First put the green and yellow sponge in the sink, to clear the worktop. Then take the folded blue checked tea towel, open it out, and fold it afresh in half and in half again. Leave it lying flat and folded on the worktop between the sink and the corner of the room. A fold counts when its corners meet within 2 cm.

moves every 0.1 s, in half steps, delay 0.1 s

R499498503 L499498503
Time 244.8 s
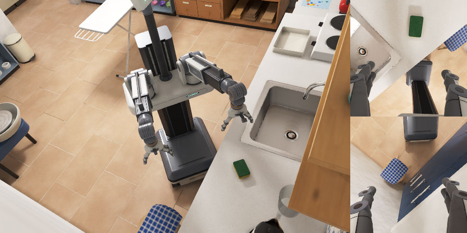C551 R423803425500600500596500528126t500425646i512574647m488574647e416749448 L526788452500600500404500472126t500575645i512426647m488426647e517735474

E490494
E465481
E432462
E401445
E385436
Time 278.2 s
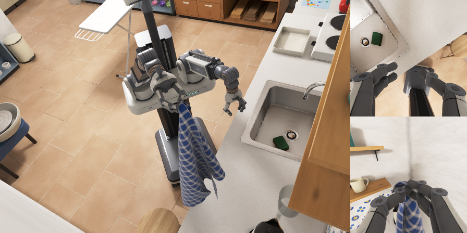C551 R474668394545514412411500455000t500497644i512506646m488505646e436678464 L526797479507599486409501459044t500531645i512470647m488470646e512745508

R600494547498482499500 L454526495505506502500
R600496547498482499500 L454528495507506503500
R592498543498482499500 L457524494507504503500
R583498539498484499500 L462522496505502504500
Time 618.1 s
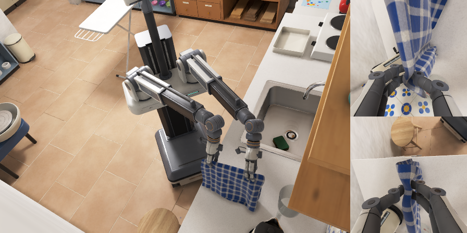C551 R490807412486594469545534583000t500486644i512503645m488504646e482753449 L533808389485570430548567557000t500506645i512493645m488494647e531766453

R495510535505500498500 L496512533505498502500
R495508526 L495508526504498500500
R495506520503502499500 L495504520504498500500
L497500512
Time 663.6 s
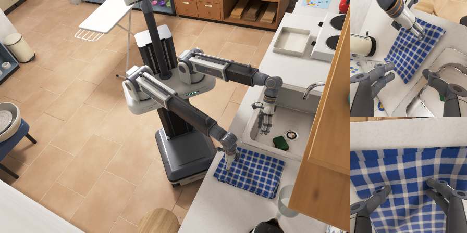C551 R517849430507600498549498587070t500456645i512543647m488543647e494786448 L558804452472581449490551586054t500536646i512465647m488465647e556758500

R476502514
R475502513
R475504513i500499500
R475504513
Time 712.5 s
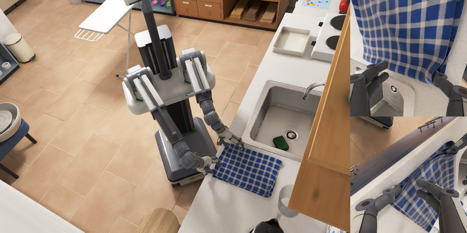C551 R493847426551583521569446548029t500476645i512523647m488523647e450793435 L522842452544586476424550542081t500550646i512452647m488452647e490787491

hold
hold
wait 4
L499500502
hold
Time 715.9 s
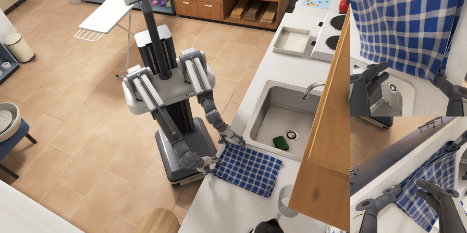C551 R493847426551583521569446548029t500476645i512523647m488523647e450793435 L524844456544587476424550542080t500549646i512452647m488452647e492788495

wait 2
Lt500501500
L501500503
hold
L502498505t500502500
hold
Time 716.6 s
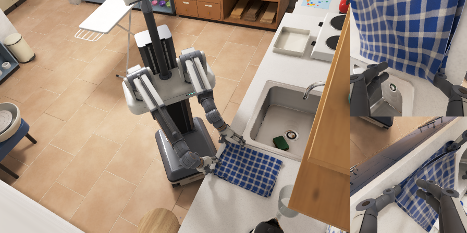C551 R493847426551583521569446548029t500476645i512523647m488523647e450793435 L525844456544586476424550542080t500548645i512452647m488452647e492788496

hold
hold
L497494503
L494492504
L490492507
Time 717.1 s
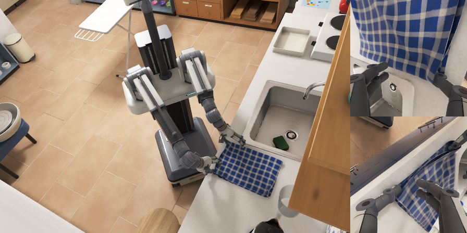C551 R493847426551583521569446548029t500476645i512523647m488523647e450793435 L525843457544586476424550542080t500549646i512452647m488452647e492788496

L485494509502500501500
L478498510511500500500t500499500
L474502508520500500500
L473500507517500501500
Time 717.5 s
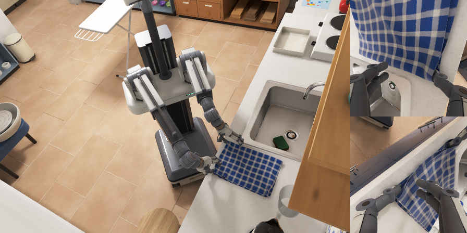C551 R493847426551583521569446548029t500476645i512523647m488523647e450793435 L522843459544587478424549543081t500550646i512452647m488452647e490787496

L474496508
L478490505
L483486503
L491490500
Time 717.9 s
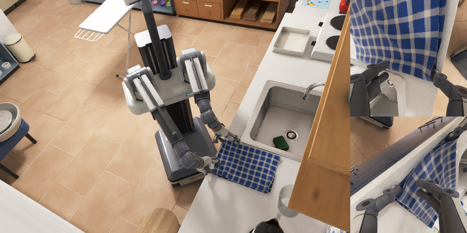C551 R493847426551583521569446548029t500476645i512523647m488523647e450793435 L516842460544589485424545547080t500549646i512452647m488452647e486785494

hold
hold
hold
R499500502 L497496503
R499496502 L492494503
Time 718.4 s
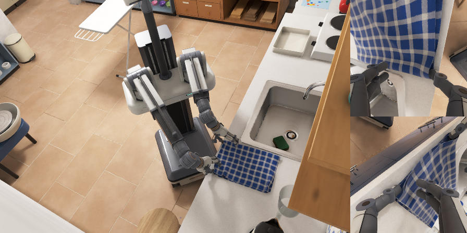C551 R493846426551583521569446548029t500476645i512523647m488523647e450792435 L516841460543589485424545547080t500549646i512452647m488452647e485785494

R494494504 L490492502
R487494505 L488492501
R482494507t500497500 L486486502
R477494507t500498500 L487480501
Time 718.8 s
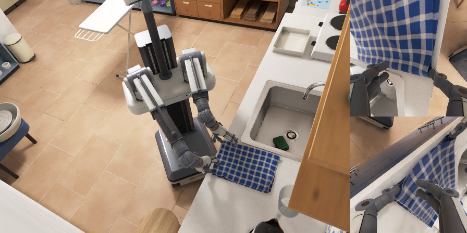C551 R491846426551583521569446548033t500473646i512523647m488523647e448792436 L513840460543589485424545547080t500549646i512452647m488452647e483784494

R476492509t500499500 L491472500
R476488509t500502500 L495470498
R486490507t500504499 L498478499
hold
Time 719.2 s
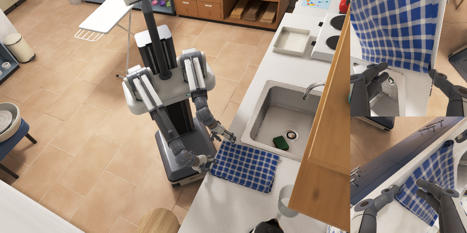C551 R487844428551583521569446548033t500473646i512523647m488523647e445791437 L512835459543589485424545547080t500549646i512452647m488452647e483781494

hold
hold
R495494502t500492500i500509500m500509500 L506486501
R489492500t500484500i500517500m500517500 L514472498
R486486498t500482500i500519500m500519500 L526454496499500502500
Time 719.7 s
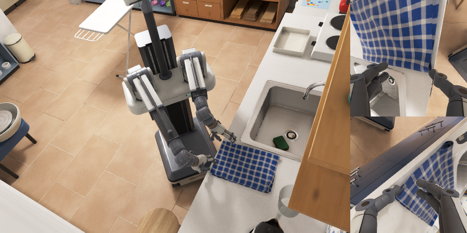C551 R487844428551583521569446548032t500474645i512524647m488524647e444790437 L513834459543589485424545547080t500549646i512452647m488452647e483779494

R486480498 L534444498499500506500
R492472499t500493500 L538438504499500513500
R501468498 L539438506497500516500
R508470497497498503500 L540442509496502518500
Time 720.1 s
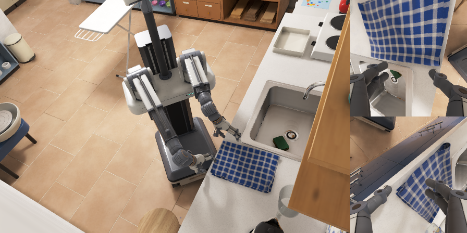C551 R484841427551583521569446548067t500457646i512542647m488542647e442788437 L519824459539591485422542547080t500549646i512452647m488452647e490771493

R512476497491494505500 L541448507499506517500
R519488497483488510500 L539460506501512512500
R526498496476484515500 L538470504501518507500
R530504496472480518500 L536476503502522505500
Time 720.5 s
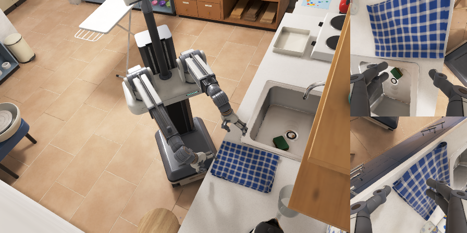C551 R487836426547586518569451554069t500456646i512542647m488542647e446783437 L527814460528594482420533550080t500549646i512452647m488452647e502761494

R531506494472480518500 L538476504500522504500
R531506494470480517500 L538476504500522504500
R528504495470480517500 L538476504502522505500
R528504497473482516500 L534476502502520505500
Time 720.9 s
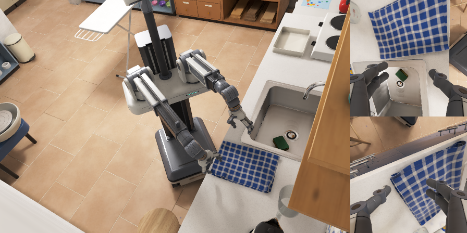C551 R494838424532595504563475573069t500456646i512543647m488542647e461780444 L536809460520596479428529563080t500549646i512452647m488452647e514755495

R523504497476484515500 L530480502502518505500
R519502497482486512500 L523484502500514504500
R513500499487490510500 L516488503501510503500
L505492502
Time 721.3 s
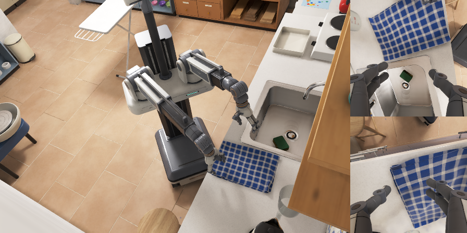C551 R498840423523597492556493582069t500456646i512543647m488542647e469780448 L541805460514596478435526572080t500549646i512452647m488452647e521752495

L501496503500502500500
R497498501498500499500
hold
hold
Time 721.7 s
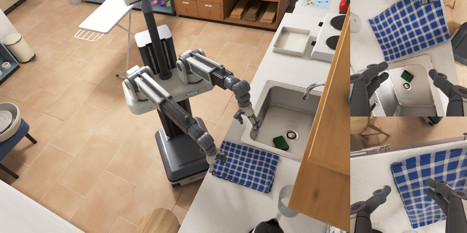C551 R499840423522597490555496583069t500456646i512543647m488542647e469780449 L542805460513597478436525573080t500549646i512452647m488452647e521752495

hold
hold
L499496502
hold
L497496501
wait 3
R496498505501500494500
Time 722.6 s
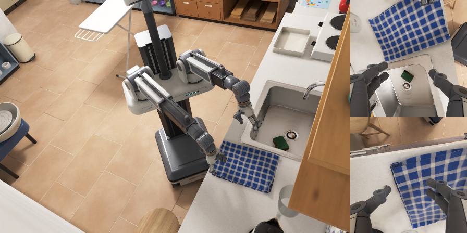C551 R499840423522597490555496583069t500456646i512543647m488542647e469780449 L542805460513597478436526573080t500549646i512452647m488452647e521752495

R491498509500500485500
R485500513500498476500
R484500517500498471500
R483502519501498468500
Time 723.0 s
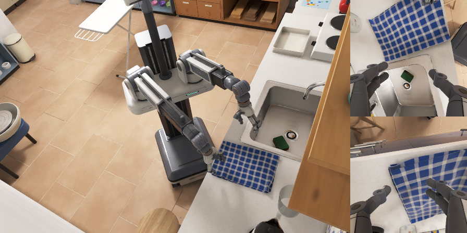C551 R497840424533594490554489584069t500456646i512543647m488542647e463781450 L542805460513597478436526573080t500549646i512452647m488452647e521752495

R483500519501498468500
R482500516500498470500
R485500515500498471500
R488500512501500478500
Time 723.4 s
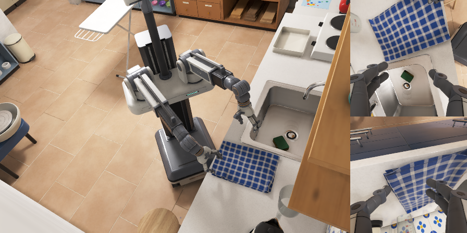C551 R494841428555583492549476584069t500456646i512543647m488542647e447788455 L542805460513597478436526573080t500549646i512452647m488452647e521752495

R491498509500500485500
hold
R497498503500500496500
hold
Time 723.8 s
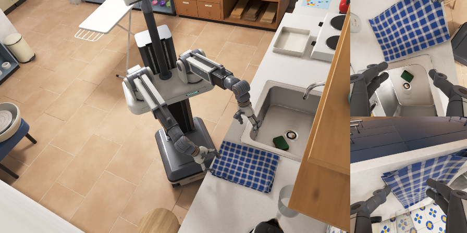C551 R493841429561579492547473584069t500456646i512543647m488542647e443790456 L542805460513597478436526573080t500549646i512452647m488452647e521752495

R499498502500500500500
hold
R497502507
R494508513
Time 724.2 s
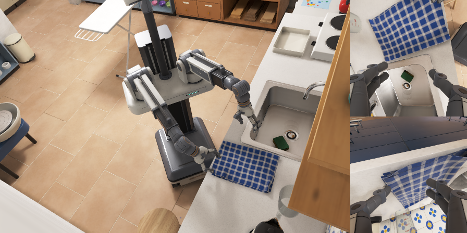C551 R493841429561579492547472584069t500456646i512543647m488542647e443790456 L542805460513597478436526573080t500549646i512452647m488452647e521752495

R494512513
R497512512
R496512509
R495510506500498500500
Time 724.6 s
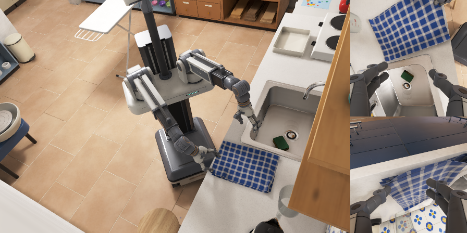C551 R492844432561579492547472584069t500456646i512543647m488542647e442792458 L542805460513597478436526573080t500549646i512452647m488452647e521752495

R494508504
R497508503
R497504503
hold
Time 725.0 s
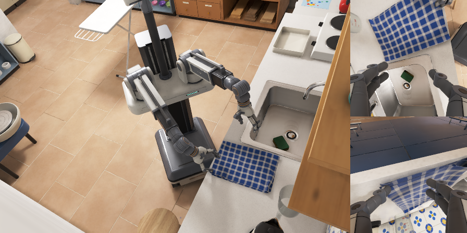C551 R492846432561579492546472584069t500456646i512543647m488542647e442794458 L542805460513597478436526573080t500549646i512452647m488452647e521752495

R499490502
R500482500
R505472494
R507468490
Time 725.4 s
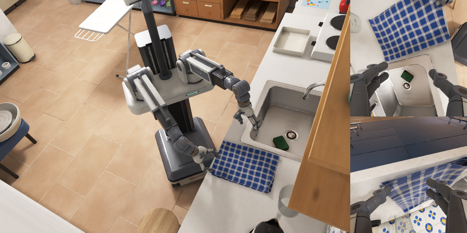C551 R492843431561579492546472584069t500456646i512543647m488542647e442792458 L542805460513597478436526573080t500549646i512452647m488452647e521752495

R506478492
hold
hold
hold
R504498500499500506500
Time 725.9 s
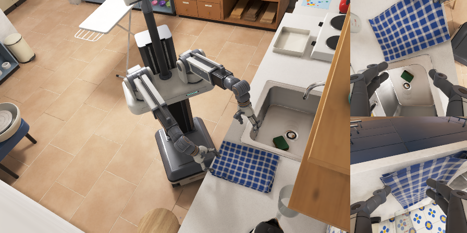C551 R493841430561579492546472584069t500456646i512543647m488542647e443790457 L542805460513597478436526573080t500549646i512452647m488452647e521752495

R511498496500498515500
R518498493500498524500
R524500491500496530500
R528500491501496533500
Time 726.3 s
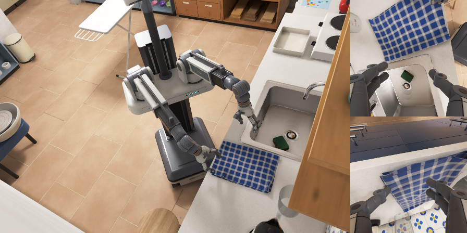C551 R495841429553584493548477585069t500456646i512543647m488542647e449787455 L542805460513597478436526573080t500549646i512452647m488452647e521752495

R529500489501496533500
R528500491501496533500
R526500490500496535500
R525498489501498533500
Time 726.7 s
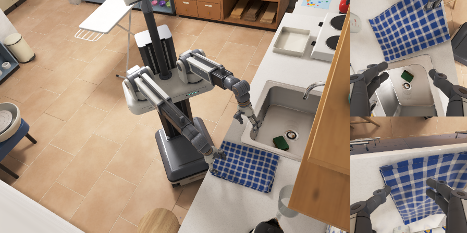C551 R500842427533594494549488586069t500456646i512543647m488542647e465783450 L542805460513597478436526573080t500549646i512452647m488452647e521752495

R524498491500498529500
R518500495499498522500
R512500497500498515500
hold
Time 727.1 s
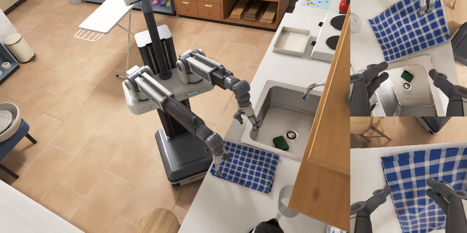C551 R505843425511599495549499587069t500456646i512543647m488542647e482781447 L542805460513597478436526573080t500549646i512452647m488452647e521752495

hold
R497496501500500500500
hold
R501498503
R512500508
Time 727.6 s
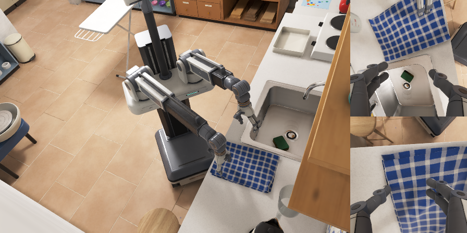C551 R505842424509599495548500587069t500456646i512543647m488542647e483781446 L542805460513597478436526573080t500549646i512452647m488452647e521752495

R525500513502500501500
R543500521503500503500
R554502526503500503500
R552508525503500503500
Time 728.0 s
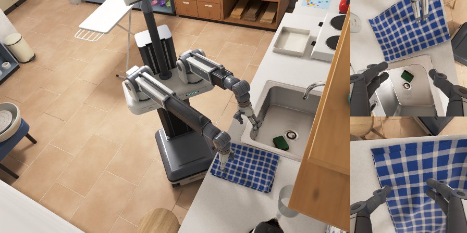C551 R513843428507600497549499587069t500456646i512543647m488542647e491781448 L542805460513597478436526573080t500549646i512452647m488452647e521752495

R541516521
R525522513
R510522507
R501512503
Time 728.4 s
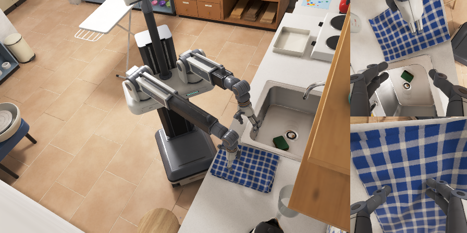C551 R519847431506600498548499587069t500456646i512543647m488542647e497784449 L542805460513597478436526573080t500549646i512452647m488452647e521752495

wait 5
R497496501
hold
hold
hold
R497498501
R497500501
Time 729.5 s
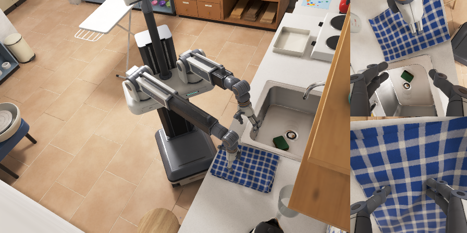C551 R519848431507600497548499587069t500456646i512543647m488542647e497786450 L542805460513597478436526573080t500549646i512452647m488452647e521752495

R497502501
R499504502
R499504502
hold
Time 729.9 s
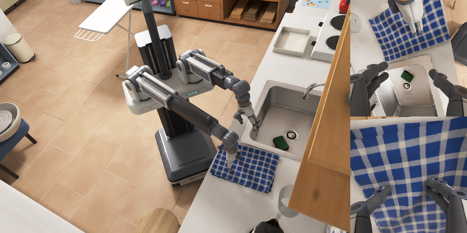C551 R519849431507600497548499587069t500456646i512543647m488542647e497786449 L542805460513597478436526573080t500549646i512452647m488452647e521752495

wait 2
R498502499501500498500
R498502495
R498502490500502496500
R499502487498502495500
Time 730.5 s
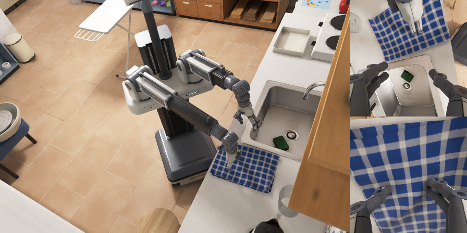C551 R519849430508600498549498587069t500457645i512543647m488542647e496786448 L542805460513597478436526573080t500549646i512452647m488452647e521752495

R498502484496502494500
R499502482497502492500
R499502482497502492500
R497502481497502492500
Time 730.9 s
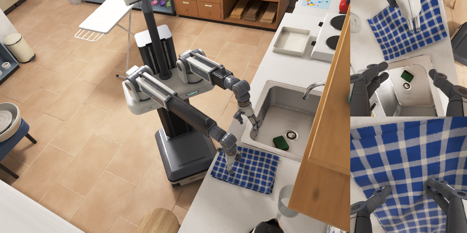C551 R520849427513599496550497587069t500457645i512544647m488542647e494787447 L542805460513597478436526573080t500549646i512452647m488452647e521752495

R497502481497502492500t500498500
R497502481497502492500
R498502484498502495500
R499502487498502495500i500498500
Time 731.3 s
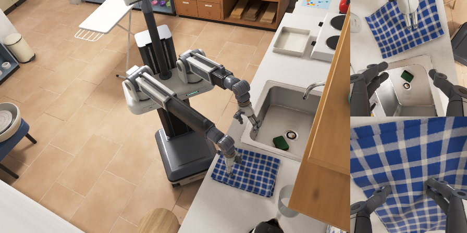C551 R520849423517598493551497586069t500457645i512544647m488542647e492787445 L542805460513597478436526573080t500549646i512452647m488452647e521752495

R500502491t500498500
hold
hold
hold
R498498499i500498500 L505502485496494500500t500492500i500508500m500508500
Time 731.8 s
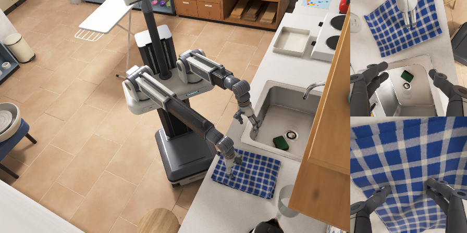C551 R520849422518598493551497586070t500456645i512543646m488542647e491787444 L542805460513597478436526573080t500549646i512452647m488452647e521752495

R498494499 L509508465490486502500t500489500i500512500m500512500
R498486499 L515516441486480502500t500489500i500512500
R497480501i500499500 L520520426481474503500t500492500i500512500m500512500
R497476501t500500501i500501500 L522522416479470504500t500489500i500512500m500512500
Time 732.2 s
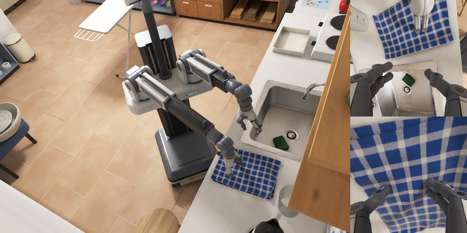C551 R520847422519598493552497586070t500455645i512542647m488542647e490785444 L545808449515595471427530561057t500538646i512464647m488464647e523755488

R497478501t500501500 L522522416478470505500t500488500i500512500m500512500
R497478501 L522522416477470503500t500488500i500506500m500505500
R493480501 L520524417477472503500t500495500i500505500m500506500
R482482501500502491500 L516530415476472505500t500497499m500503499
